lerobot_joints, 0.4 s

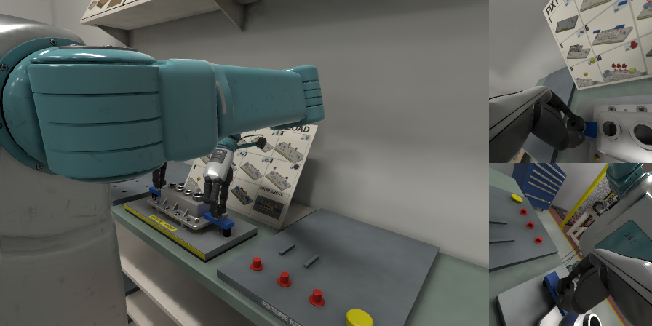R joints 101 13 -106 76 125 -101 -132, 425 -98 83, -1 0 -100, -98 -21 1, 18, tips 15 24 124, 15 70 126, 7 44 72. L joints 103 32 -106 120 55 -96 122, 477 151 84, 0 0 -100, -85 -53 0, 17, tips 15 -24 124, 15 -69 125, 7 -43 71. Torso joints 292. Base. Camera -76 -456 355, 84 49 -25, 51 -86 4
{"right_j1.pos": 101.5, "right_j2.pos": 13.5, "right_j3.pos": -106.3, "right_j4.pos": 75.8, "right_j5.pos": 125.1, "right_j6.pos": -101.3, "right_j7.pos": -131.8, "right_grip.pos": 19, "right_thumb_x.pos": 15.0, "right_thumb_y.pos": 23.6, "right_thumb_z.pos": 124.1, "right_index_x.pos": 15.1, "right_index_y.pos": 70.3, "right_index_z.pos": 125.7, "right_middle_x.pos": 6.6, "right_middle_y.pos": 43.9, "right_middle_z.pos": 72.2, "left_j1.pos": 103.1, "left_j2.pos": 32.0, "left_j3.pos": -106.2, "left_j4.pos": 119.6, "left_j5.pos": 55.2, "left_j6.pos": -95.6, "left_j7.pos": 121.6, "left_grip.pos": 18, "left_thumb_x.pos": 15.3, "left_thumb_y.pos": -24.2, "left_thumb_z.pos": 124.3, "left_index_x.pos": 15.1, "left_index_y.pos": -69.3, "left_index_z.pos": 125.4, "left_middle_x.pos": 6.5, "left_middle_y.pos": -43.4, "left_middle_z.pos": 71.5, "t1.pos": 292.1, "forward.pos": 0.0, "left.pos": 0.0, "turn_left.pos": 0.0}

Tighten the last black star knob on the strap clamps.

{"right_j1.pos": 100.8, "right_j2.pos": 21.9, "right_j3.pos": -105.1, "right_j4.pos": 79.9, "right_j5.pos": 130.7, "right_j6.pos": -88.9, "right_j7.pos": -110.9, "right_grip.pos": 4, "right_thumb_x.pos": 15.9, "right_thumb_y.pos": 34.0, "right_thumb_z.pos": 121.3, "right_index_x.pos": 17.0, "right_index_y.pos": 55.2, "right_index_z.pos": 121.8, "right_middle_x.pos": 6.6, "right_middle_y.pos": 43.9, "right_middle_z.pos": 68.3, "left_j1.pos": 105.3, "left_j2.pos": 41.3, "left_j3.pos": -109.4, "left_j4.pos": 125.2, "left_j5.pos": 47.9, "left_j6.pos": -77.4, "left_j7.pos": 98.2, "left_grip.pos": 2, "left_thumb_x.pos": 16.3, "left_thumb_y.pos": -38.2, "left_thumb_z.pos": 121.3, "left_index_x.pos": 17.1, "left_index_y.pos": -55.3, "left_index_z.pos": 122.3, "left_middle_x.pos": 6.6, "left_middle_y.pos": -43.5, "left_middle_z.pos": 66.7, "t1.pos": 292.5, "forward.pos": 0.1, "left.pos": 0.1, "turn_left.pos": 0.0}
